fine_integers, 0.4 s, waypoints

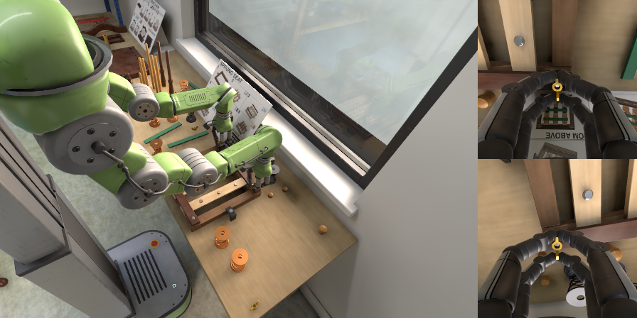R 557 -121 75, -3 0 -100, 16 99 0, 0, tips 19 -7 146, 18 7 147, -18 6 146, -18 -8 146. L 558 149 75, -1 -1 -100, 1 100 -1, 0, tips 19 6 146, 18 -8 146, -18 -6 147, -18 8 146. Base. Camera 94 -545 911, 43 51 -75, 83 -55 9
55729,-12057,7506,-2507,-31059,10,0,1884,-726,14635,1842,669,14686,-1842,647,14604,-1842,-766,14616,55830,14909,7477,-161,-31325,131,0,1872,586,14597,1842,-829,14612,-1842,-574,14686,-1842,824,14639,0,0,0

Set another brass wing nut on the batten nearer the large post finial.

55835,-12268,7543,-2457,-32509,73,361,1886,-1095,14574,1842,940,14718,-1842,934,14553,-1842,-1037,14550,55851,14705,7475,-173,-32578,-32,393,1871,867,14612,1842,-1140,14665,-1842,-877,14726,-1842,1163,14662,-2,5,0
